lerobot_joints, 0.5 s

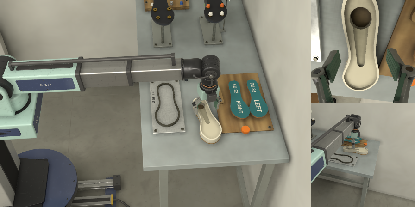R joints 6 95 163 163 0 -96 -110, 829 -78 858, 0 0 -100, 97 24 0, 76. Torso joints 521. Base. Camera 589 -1201 2212, 2 65 -76, 100 -6 -2
{"j1.pos": 5.7, "j2.pos": 95.5, "j3.pos": 163.5, "j4.pos": 163.4, "j5.pos": 0.0, "j6.pos": -95.7, "j7.pos": -109.6, "grip.pos": 79, "t1.pos": 520.9, "forward.pos": 0.0, "left.pos": 0.0, "turn_left.pos": 0.0}

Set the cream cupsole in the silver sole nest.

{"j1.pos": 5.8, "j2.pos": 93.6, "j3.pos": 161.3, "j4.pos": 161.3, "j5.pos": 0.0, "j6.pos": -93.7, "j7.pos": -109.6, "grip.pos": 79, "t1.pos": 520.9, "forward.pos": -0.1, "left.pos": 0.0, "turn_left.pos": 0.0}
